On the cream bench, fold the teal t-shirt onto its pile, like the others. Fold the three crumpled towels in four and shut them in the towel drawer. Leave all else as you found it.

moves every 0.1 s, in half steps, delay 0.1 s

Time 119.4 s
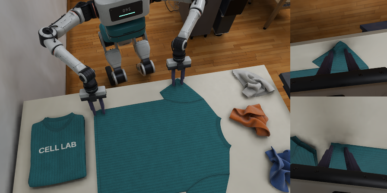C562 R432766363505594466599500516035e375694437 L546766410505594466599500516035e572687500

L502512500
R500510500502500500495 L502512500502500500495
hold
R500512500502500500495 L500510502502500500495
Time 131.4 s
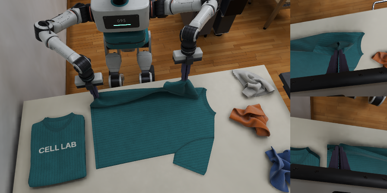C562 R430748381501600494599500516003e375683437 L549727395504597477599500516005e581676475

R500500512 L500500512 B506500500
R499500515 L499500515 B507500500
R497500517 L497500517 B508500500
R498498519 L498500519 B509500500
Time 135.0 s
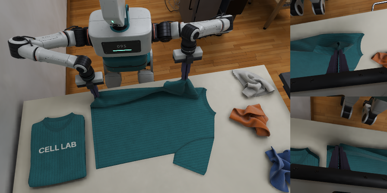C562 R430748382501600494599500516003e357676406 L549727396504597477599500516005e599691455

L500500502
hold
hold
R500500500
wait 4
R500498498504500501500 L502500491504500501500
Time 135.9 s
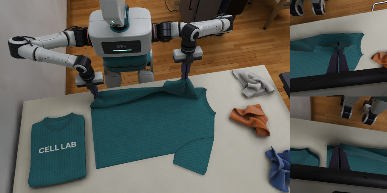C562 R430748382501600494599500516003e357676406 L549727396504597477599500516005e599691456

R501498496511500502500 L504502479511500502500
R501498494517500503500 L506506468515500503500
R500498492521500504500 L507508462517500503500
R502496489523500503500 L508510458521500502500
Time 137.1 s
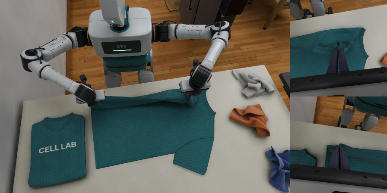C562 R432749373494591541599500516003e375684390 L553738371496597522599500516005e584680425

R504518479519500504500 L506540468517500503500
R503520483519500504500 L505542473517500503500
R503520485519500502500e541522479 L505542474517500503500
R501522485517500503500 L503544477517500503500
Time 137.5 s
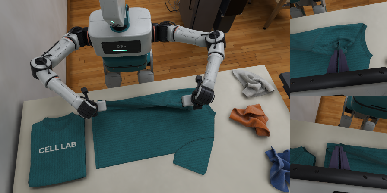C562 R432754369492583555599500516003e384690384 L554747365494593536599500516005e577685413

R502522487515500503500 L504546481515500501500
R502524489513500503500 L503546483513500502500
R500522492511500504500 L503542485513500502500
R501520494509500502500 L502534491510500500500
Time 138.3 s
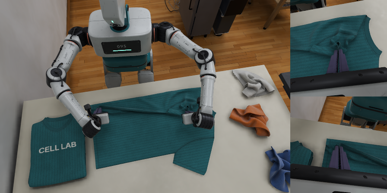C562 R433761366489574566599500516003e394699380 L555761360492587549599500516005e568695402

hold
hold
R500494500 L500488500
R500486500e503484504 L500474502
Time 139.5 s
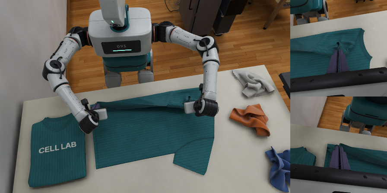C562 R432749368489574566599500516003e395687383 L554737366492588547599500517005e569679409

R498476509e500478508 L497452523e495456527
R496478511e496480509 L495452526498500498500e495458527
R497478513e492480510 L494450530e497458533
R497476515 L495450534498500500500e497458537
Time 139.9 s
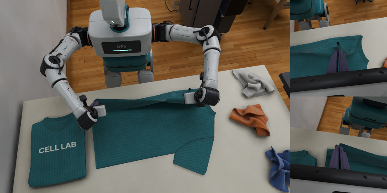C562 R432743370489575566599500516003e394682385 L553726372493589545599500517005e568669416

R496478519 L493450538498500500500e498458541
R496480521 L492452542498500498500e499460545
R497482523 L493456546498500498500e504464548
R497482525 L493464548498500500500e512474549
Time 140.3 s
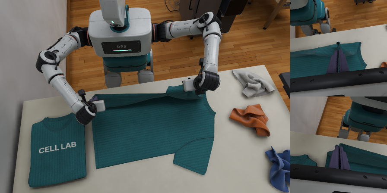C562 R431739375489575566599500516003e391678388 L551716381493590543599500517005e568660426

R497488525 L491472549498500500500
R495492526 L491480549
R495496526 L491488549498500500500
R495500526 L492496551498500498500e533510542
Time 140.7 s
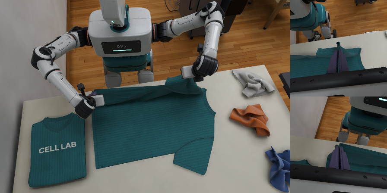C562 R430737381489575566599500516003e386675390 L549711392493591541599500517005e573658437

R495504527 L492500553498500498500e537518541
R495506527 L493502555498500500500e537520541
R495508527 L491502555498500500500e533520540
R495510526 L492504551498500500500e528520537
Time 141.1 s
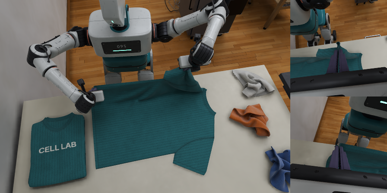C562 R429738387489574566599500516003e382673393 L548712404494592538599500517005e581662446

R496510521 L494504540498500500500
R497508517 L495502527
L497502515
hold
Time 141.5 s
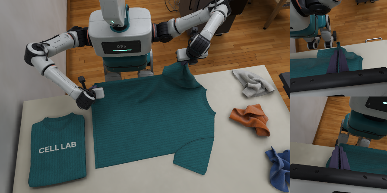C562 R428740390489574566599500516003e380673394 L546713411494593537599500517005e585664451

hold
hold
hold
hold
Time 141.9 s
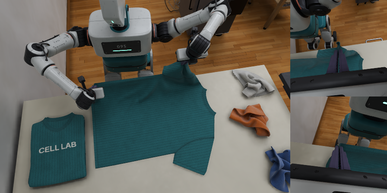C562 R428740390489574566599500516003e380673394 L546713411494592538599500517005e585664451

hold
hold
hold
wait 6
R500506498502500502500 L501506496
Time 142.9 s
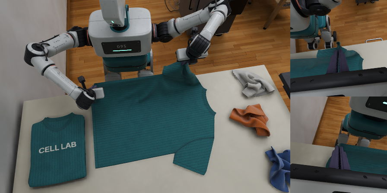C562 R428740390489574566599500516003e380673394 L546713411494592537599500517005e585664451

R499512496504500501500 L502512491502500500500e505510485
R501520494506500501500 L503520485506500501500e507518474
R503522493506500501500 L504526479506500501500e506520468
R502522489506500501500 L505528474506500501500e503518465
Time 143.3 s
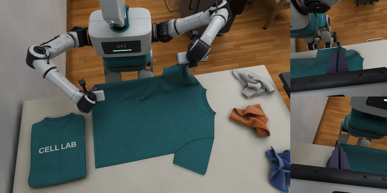C562 R429744389489571569599500516003e382677391 L547717408493591541599500517005e586668446

R502520487506500501500 L505526474507500503500e501516465
R502518487 L504526471506500501500e499514465
R503516485502500502500 L504524469506500501500e493508465
R503514483 L506522468506500501500e489504467
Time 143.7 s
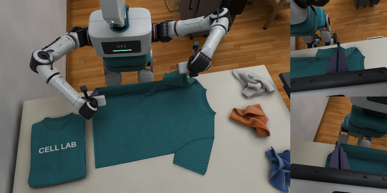C562 R429748386488569572599500516003e385680388 L548723401492588546599500517005e585670438

R503512483 L507522466504500501500e487502468
R503512483502500500500 L505522466504500501500
R502510481 L505520464504500501500
R502508481 L505516464504500499500
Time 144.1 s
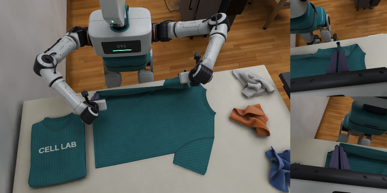C562 R430750382488568573599500516003e388684386 L549727394491586550599500517005e582671430

R503506483502500500500 L506514468504500499500
R503502485 L505510474
R502500489 L504508481502500502500
R501500494 L502504489
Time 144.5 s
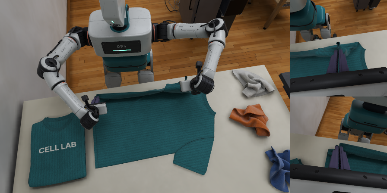C562 R430751379489567573599500516003e390686384 L550730388491585552599500517005e579673424

hold
hold
hold
hold
hold
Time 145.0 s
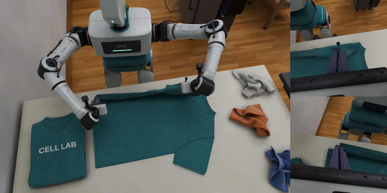C562 R430751378489567573599500516003e391686384 L550730387491585552599500517005e579673424

hold
R499500496 L502502491
R500502492e512498500 L504506481
R502504487 L504512471500502498500e481500477
R503504483498498500500 L505516464498502498500e478500474
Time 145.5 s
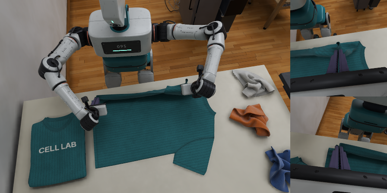C562 R431751377489567573599500516003e393686384 L551731383491585552599500516005e576673421

R502506481 L506518460
R502508481498500500500 L508522458498500498500
R502510481 L508524458498500498500e488524470
R500508482498500500500 L507526462496500499500
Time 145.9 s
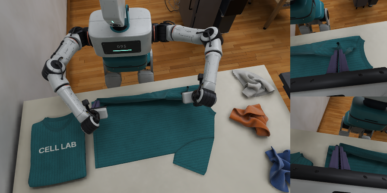C562 R431753373488568572599500516003e396689383 L552736374492585551599500516005e572677413

R502508481496500501500 L507528464
R501510484 L505528466
R501510484498500498500 L506530468498500498500
R501510485 L506532468496500499500
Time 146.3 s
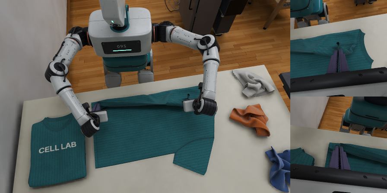C562 R431755369489569571599500516003e398691382 L554742367492586550599500516005e569681408

R502510487498500500500e516502499 L506534470
R501512485496498501500 L505536473e490530482
R501512485 L505538474498500498500e492532481
R500514488498500500500 L505540476496500499500
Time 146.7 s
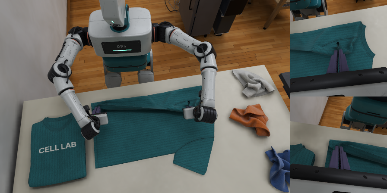C562 R432757366488571570599500516003e401692381 L555750361492587549599500516005e566688403

R500512490 L504540479
R500512492498500498500 L502538481
R500510492 L503530485498500498500
R499508494 L502522489
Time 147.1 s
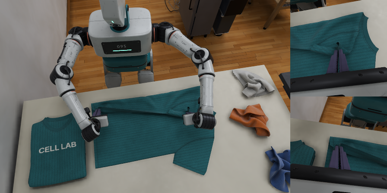C562 R432760364489572569599500516003e402695380 L555758357492588547599500516005e564692400

L501512496
hold
hold
hold
hold
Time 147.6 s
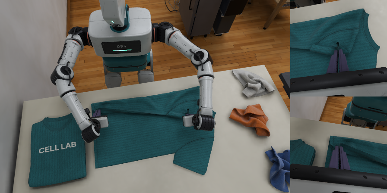C562 R432761363489572569599500516003e403695380 L556760356493588547599500516005e564693399

R500496502 L500488502
R501490504 L499476504
R499484506 L498466511
R498480511502500502500e503480504 L499458515502500500500
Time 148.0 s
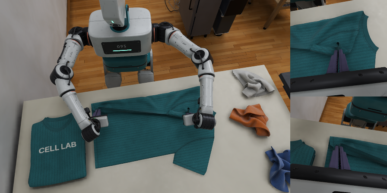C562 R432759364489572569599500516003e402693381 L555755357493588546599500516005e565691401

R498480513504500501500e506476507 L497454517
R498480513504500501500e505480505 L496452521502500502500
R497482515504500501500e497482507 L497454525504500501500e506472517
R499482516e495482505 L497458525e502466518
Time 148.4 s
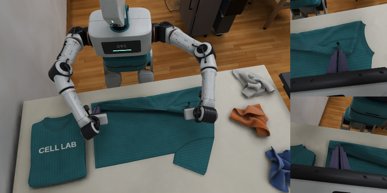C562 R431754367488570571599500516003e402689382 L555745362492587548599500516005e567685404

R497484517504500499500e493484506 L495462527e504464520
R497486517e491488504 L496466529502500502500e507468523
R498490519504500501500e484492503 L493468536e513472526
R497492523e478492504 L492470542504500499500e519474533
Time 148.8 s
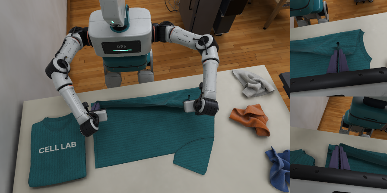C562 R431751371489568573599500516003e400686383 L553737369492587549599500516005e569677410

R495492527e472496504 L492472551e526476538
R495492527502500500500e466500503 L491472557502500502500e530480545
R496492529504500499500e468504502 L490472559502500502500
R496494529 L490476559
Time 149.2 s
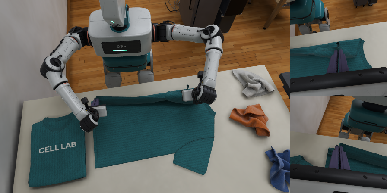C562 R430749377488567574599500516003e393685384 L551731381492586550599500516005e575673420

R495496527502500502500 L491480557504500501500
R495494524504500501500 L492482551e517490535
R495496517 L493486538e510488529
R497498513502500500500 L495490526502500500500e506492517
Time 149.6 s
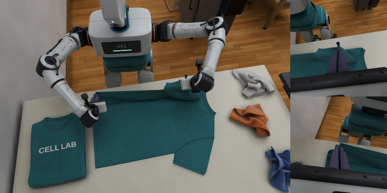C562 R429749382488565575599500516003e389684386 L550727392492585551599500516005e580670428

R499502506502500502500 L498500511504500501500e500498502
R500506498504500501500 L501512496e498506488
R500514492 L504528479504500499500e501522475
R500518490502500500500 L506540468e499530465
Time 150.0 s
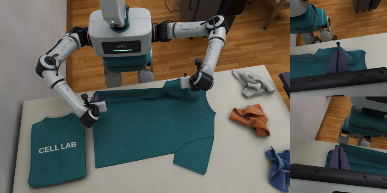C562 R429750383488563576599500516003e390685385 L550730391491584554599500516005e580672426

R500520488502500500500 L507548464502500502500e493526465
R500520488504500501500 L507548464502500502500e487522464
R500518488 L505546466502500500500
R500516490500498500500 L505542466
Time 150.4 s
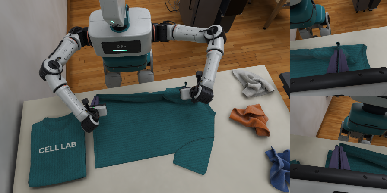C562 R429754380488561578599500516003e392689383 L551740383491582556599500516005e577678418

R500514490 L506538468500500500500e494532469
R502514487 L504538471
R502512487 L506540470502500500500
R500512490 L506538468502500500500
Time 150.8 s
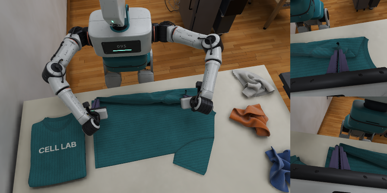C562 R429757377487562578599500516003e395692382 L552750375491581557599500516005e575684411

R500510490 L504536471
R500508492 L505532474500500500500
R501506494 L504526479
R501504494e510500500 L503520483
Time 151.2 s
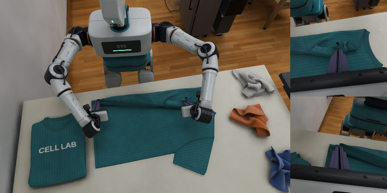C562 R429759375487562578599500516003e396694381 L553756370490581558599500517005e571689405

Re508496500 L502510491
hold
hold
L500500500502500500500
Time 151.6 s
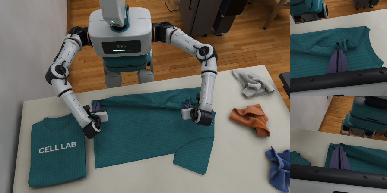C562 R429759375487562578599500516003e397694381 L553757370490581557599500516005e570690404

hold
hold
hold
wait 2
R500498500 L500490502498500500500
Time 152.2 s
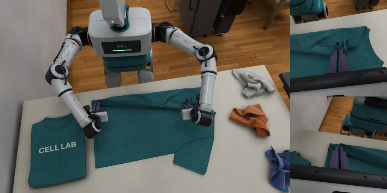C562 R429759375487562578599500516003e397694381 L553757370490581558599500516005e569690404

R500496500 L500476502
R500490502498500500500 L501464504496500499500
R500488502496500499500 L499456506496500499500
R501486504496500499500 L498450511496500499500
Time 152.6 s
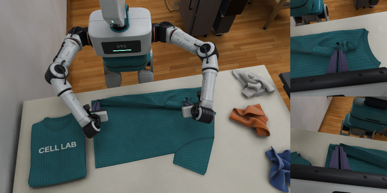C562 R430757375487563577599500516003e396692382 L553750370491583556599500516005e571687407

R501484504 L498448513496500499500e504466522
R501484504498500498500 L499450516496500499500e503462524
R501484504496500499500 L497450517496500499500e503462526
R501482506 L498452519496500499500e501462526
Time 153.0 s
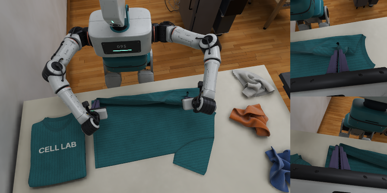C562 R430754376488565575599500516003e394688383 L553739374491585552599500517005e573679412

R501482506496500501500 L496454519496500499500e500462529
R501480506496500499500 L496454521496500499500e500464529
R499480506496500499500 L496452521496500499500e500466531
R499476506 L497452525496500499500e499464533
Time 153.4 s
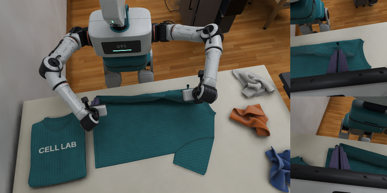C562 R430750377488568573599500516003e392684385 L552728378492587549599500517005e573671419

R500472508498500498500 L495452527496500499500e493460536
R500470510496498499500 L494450532496502499500e492458540
R498472511 L493452536496502499500e492460542
R498474511496500501500 L493458538496500499500e497466544
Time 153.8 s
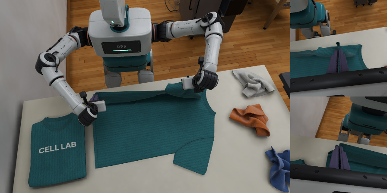C562 R430743380488570571599500516003e390680387 L550717386493589545599500516005e572661428

R498476513496500499500 L493464538496500499500e503476544
R498482513496500499500 L494472540496500499500e511486543
R499490515 L495484544
R500496518 L492494551498500500500e531508543
